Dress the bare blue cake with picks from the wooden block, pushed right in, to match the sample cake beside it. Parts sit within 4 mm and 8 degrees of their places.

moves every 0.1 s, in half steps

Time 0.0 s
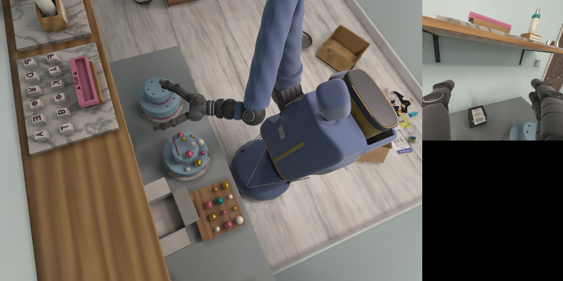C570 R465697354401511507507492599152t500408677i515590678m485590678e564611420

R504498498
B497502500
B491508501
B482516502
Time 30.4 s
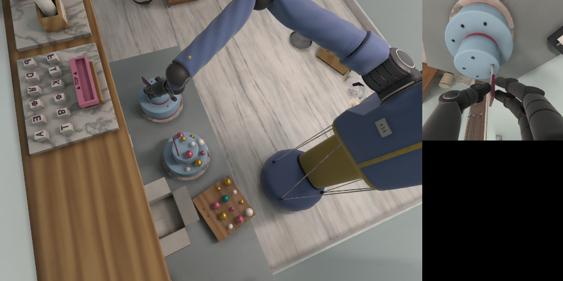C570 R442747405447575540436497423006t500485676i515514677m485513678e555643446

R517432487t500487500i500512500m500512500
R520422486t500489501
R520422486t500492501e506470499
R516434489m500504500e505472496
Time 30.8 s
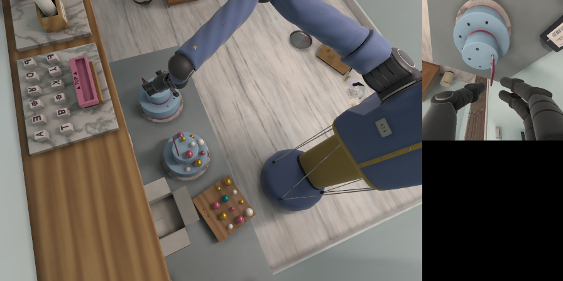C570 R445732403447575540436496423028t500474676i515525678m485524678e558637448

R510460492
Rt500499500
hold
hold
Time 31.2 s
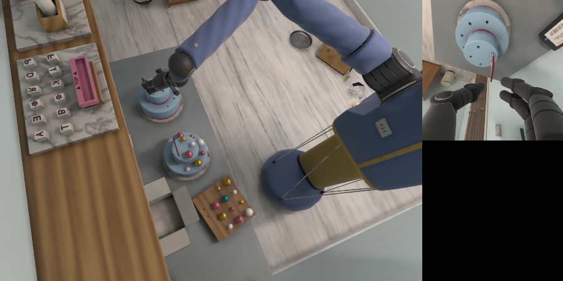C570 R446730402448575540436497423030t500473676i515525678m485526678e558634447

R506494499
R506488499e497498498
R504476498e497488498
R504462498e495474497
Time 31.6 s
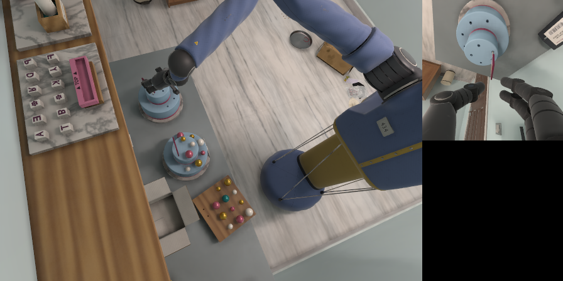C570 R446727402448575540436497423030t500473676i515525678m485526678e558632447

R504452498e497464498
R504442498e498456496
R504444498e499460497
R503452499e497468498
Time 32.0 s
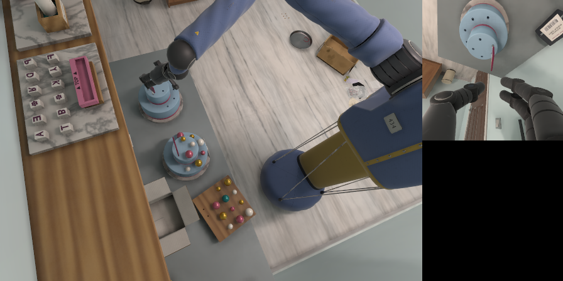C570 R446716402448575540436497423030t500473676i515525678m485526678e558623447

R503456499e497468498
R503458499e497466498
R504456498e497464498
R504452498e497462498
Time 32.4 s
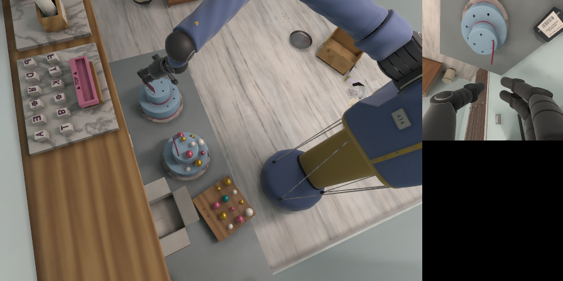C570 R446709402448575540436497423030t500473676i515525678m485526678e558614447

R504450498e497460498
R506450499e497460498
R504452500e497460498
R503458499e495462497
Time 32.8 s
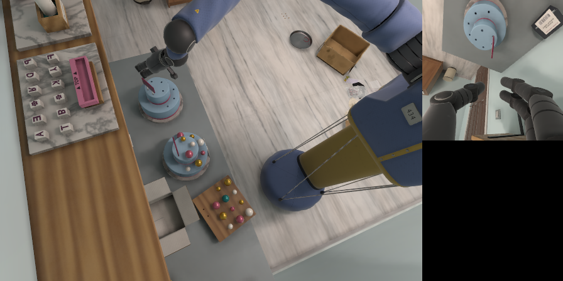C570 R446698402448575540436497423030t500473676i515525678m485526678e558604447

R503468499e496470495
R504482498e496486495
hold
R504494498
hold
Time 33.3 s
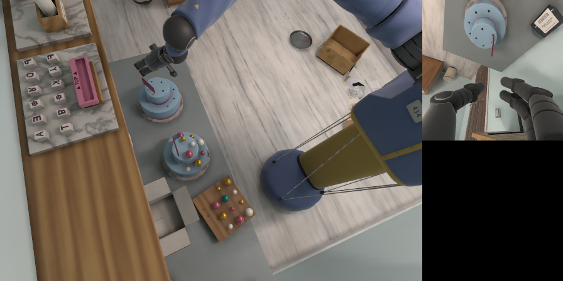C570 R446695402448575540436497423030t500473676i515525678m485526678e558600447

hold
hold
B499499501
B496495504
B492490508
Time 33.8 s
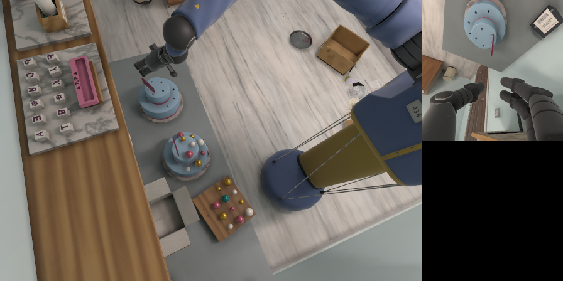C570 R446695402447575540436497423030t500473676i515525678m485526678e558600447

B489486512
B486481516
B483477520
B480473523
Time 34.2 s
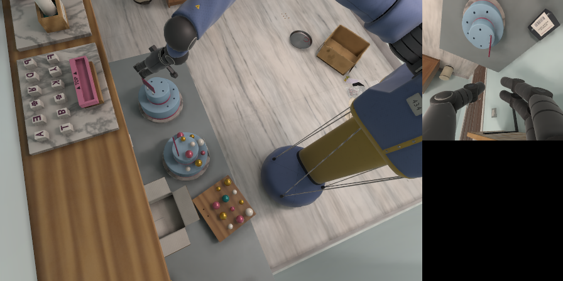C570 R445695399446575538440497420030t500473676i515525678m485526678e555600450

B477469526
B475465529
B473462532
B471459533
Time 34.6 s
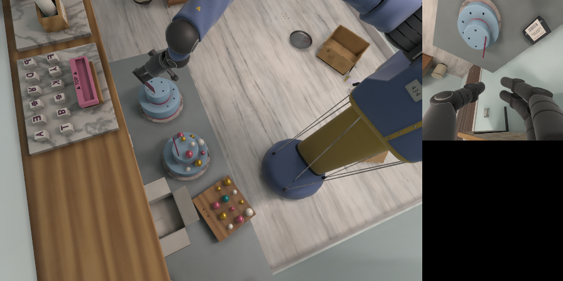C570 R445695393443575533447497415030t500473676i515525678m485526678e550600453

B469457535
B468456537
B467454538
B466453538
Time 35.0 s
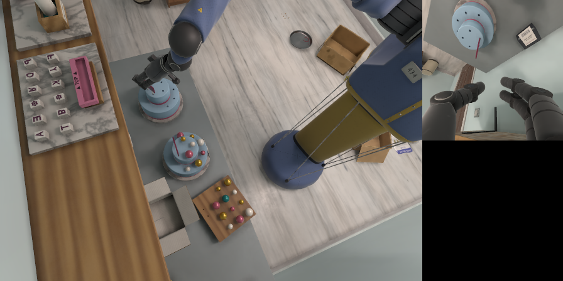C570 R444695387440575527455497411030t500473676i515525678m485526678e543600456

B466453539
B467454539
B468454538
B468455537
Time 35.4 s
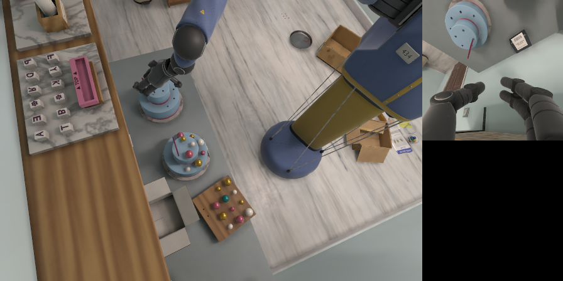C570 R445695378437575520467497406030t500473676i515525678m485526678e535600459

B469457536
B470459534
B472462532
B475465529
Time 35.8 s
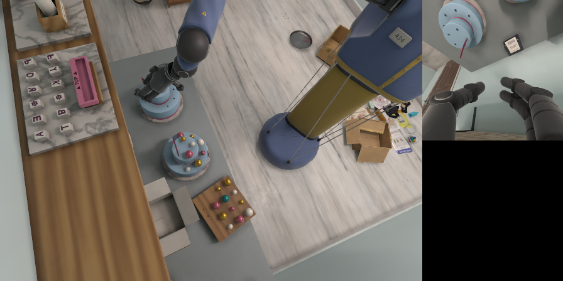C570 R447695372435575513477497403030t500473676i515525678m485526678e528600461

B477468526
B479472524
B483476520
B486481516
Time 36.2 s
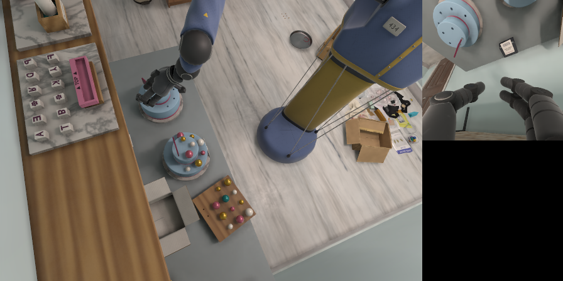C570 R448695367435575509483497402030t500473676i515525678m485526678e522600461

B489485513
B492490509
B496494504
hold
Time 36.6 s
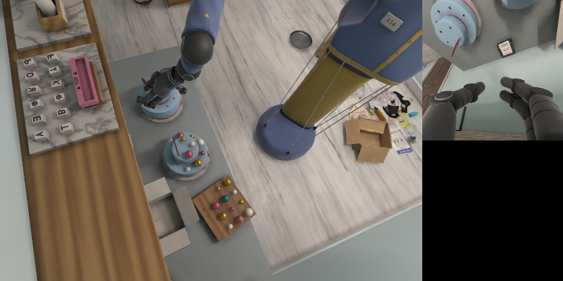C570 R448695365434575507486497401030t500473676i515525678m485526678e520599462

hold
hold
hold
hold
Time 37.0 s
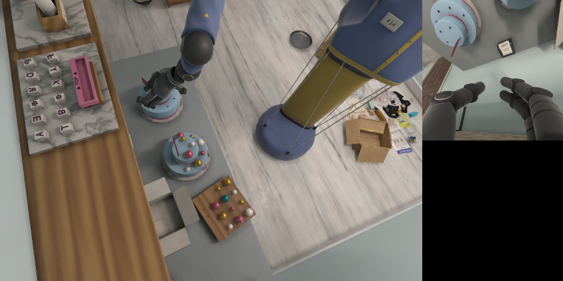C570 R448695365434575507486497401030t500473676i515525678m485526678e520600462

hold
R506496499
R507498493501498498500
R509502485503494499500
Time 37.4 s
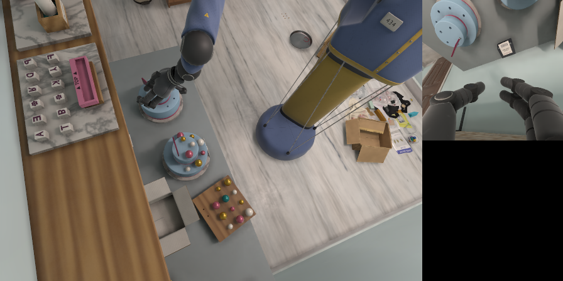C570 R449695365435575507487497401030t500473676i515525678m485526678e520600462

R514506478506492499500
R518510471507488497500e497518477
R521514461508486495500e497526475
R524520456508484495500e497528470
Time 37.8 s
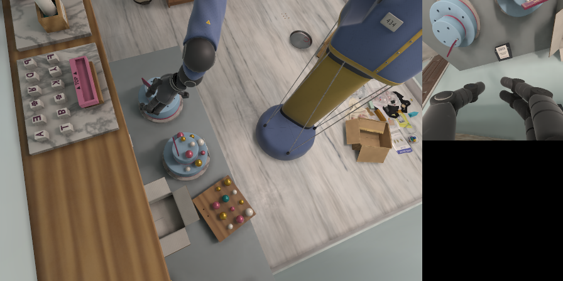C570 R451697359435576505493501400030t500473676i515525678m485526678e520602457

R529524450509480494500e498530466
R535526444510478492500e499528460
R539530437510476492500e499534455
R545536431511474493500e500540453
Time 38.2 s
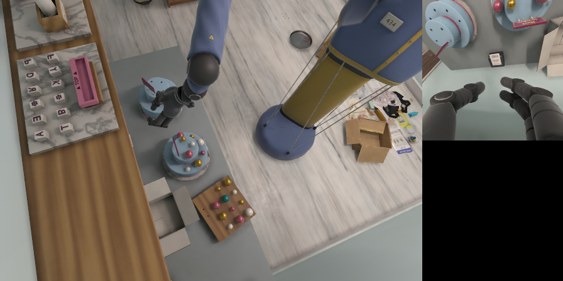C570 R458705346439580501510509401030t500473676i515525678m485526678e520607449

R548542429512470491500e501546449
R555546426512468488500e503546450
R562552423512466488500e504554448
R567554421512466488500e506560445
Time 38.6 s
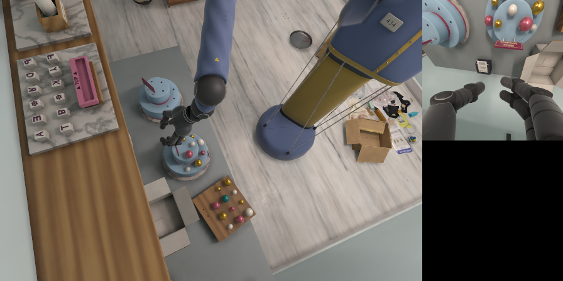C570 R469715330446584496533517407030t500473676i515525678m485526678e521615439

R571558422512464488500e508558444
R577564421510462487500e510560445
R581566421508462486500e511566448
R584566425508462486500
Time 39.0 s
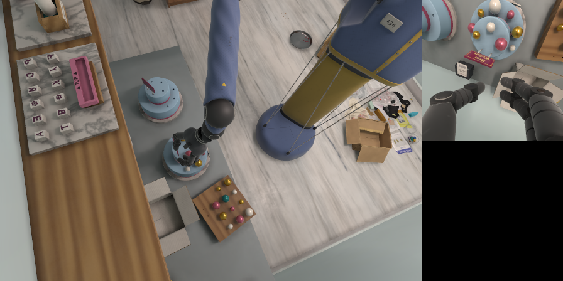C570 R483728315454588491555521419030t500473676i515525678m485526678e524627427

R589568428508462486500
R594572431507462485500e519584453
R594570435507462485500e522600457
R595572441505462484500e523590463
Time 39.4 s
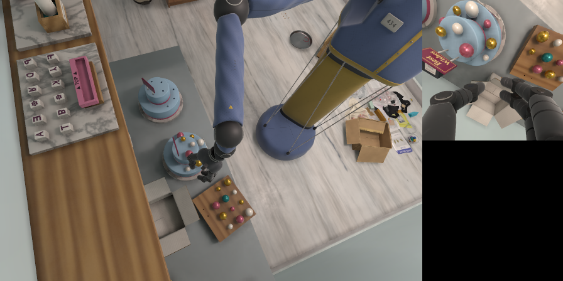C570 R504745299468594486579518442030t500473676i515525678m485526678e528642417

R595566441502464485500e526576462
R595566448502466485500e529574461
R595564453501466487500e529574468
R592560458500468488500e529570471
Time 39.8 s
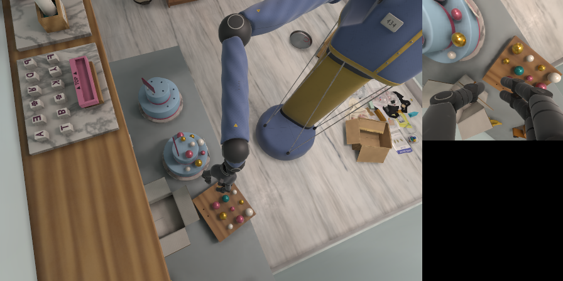C570 R524760287483597482593510465030t500473676i515525678m485526678e533657409

R587558465498470487500e529568471
R584552467498472487500e530564478
R578548473498474487500e530564481
R571544476497478489500e529554480
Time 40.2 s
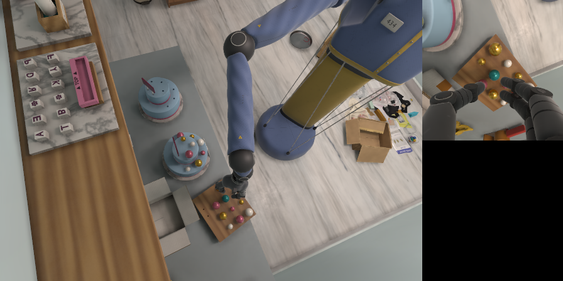C570 R542772280495598480599502485030t500473676i515525678m485526678e539670404

R566540480496480491500e526548485
R559532484496482491500e523542486
R552528488498484492500e523540489
R543522487497488493500e521534489
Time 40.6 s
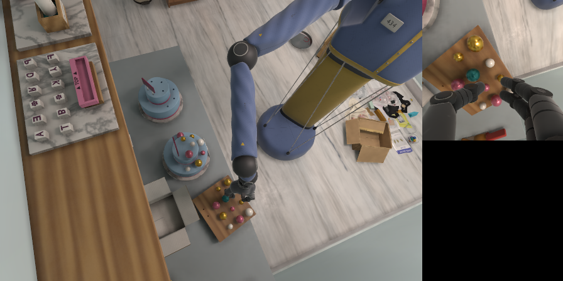C570 R553779277504598478600495497030t500473676i515525678m485526678e544678402

R536518491498490496500e517526492
R526510495498492496500e513520494
R518506497
R510502499
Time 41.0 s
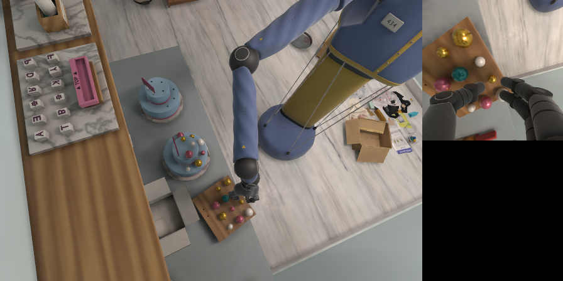C570 R560784275509597478600492504030t500473676i515525678m485526678e546683402

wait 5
R502496501
hold
hold
hold
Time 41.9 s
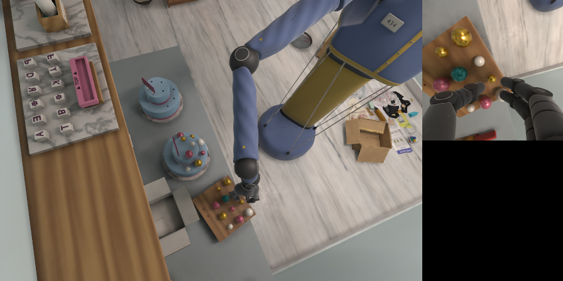C570 R560784275509597477600492504030t500473676i515525678m485526678e546683402

R501514494
R499532486
R501542487
R502540492
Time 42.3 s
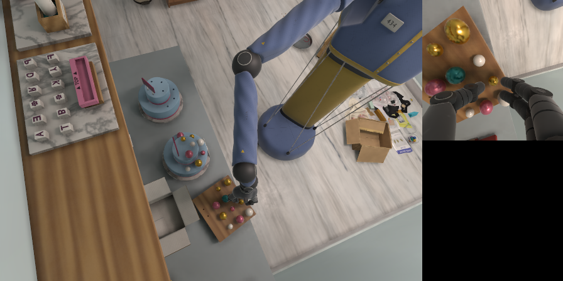C570 R559790272509597478600492504030t500473676i515525678m485526678e549685399

R505534496
R504524500
R503514499
R503510499
